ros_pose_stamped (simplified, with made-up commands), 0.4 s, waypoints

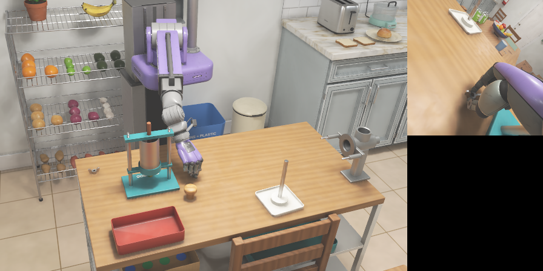R 645 -141 15, 0 -1 -100, 98 21 0, 0, tips 15 34 122, 16 63 122, 7 32 70, -8 28 65, -17 31 57. Base. Camera 1796 -728 1039, -73 40 -55, 45 89 5
pose: {position: {x: 0.6455, y: -0.1408, z: 0.0146}, orientation: {x: 0.627, y: 0.779, z: -0.002, w: 0.002}}
gripper: {position: 0.0000}
thumb: {thumb_x: 0.0151, thumb_y: 0.0338, thumb_z: 0.1215}
index: {index_x: 0.0161, index_y: 0.0629, index_z: 0.1221}
middle: {middle_x: 0.0069, middle_y: 0.0319, middle_z: 0.0701}
ring: {ring_x: -0.0077, ring_y: 0.0282, ring_z: 0.0651}
little: {little_x: -0.0167, little_y: 0.0306, little_z: 0.0565}
base: {forward: 0.0000, left: 0.0000, turn_left: 0.000}

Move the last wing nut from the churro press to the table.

pose: {position: {x: 0.6457, y: -0.1407, z: 0.0143}, orientation: {x: 0.627, y: 0.779, z: -0.001, w: 0.002}}
gripper: {position: 0.0058}
thumb: {thumb_x: 0.0150, thumb_y: 0.0261, thumb_z: 0.1219}
index: {index_x: 0.0162, index_y: 0.0684, index_z: 0.1227}
middle: {middle_x: 0.0069, middle_y: 0.0318, middle_z: 0.0725}
ring: {ring_x: -0.0078, ring_y: 0.0282, ring_z: 0.0662}
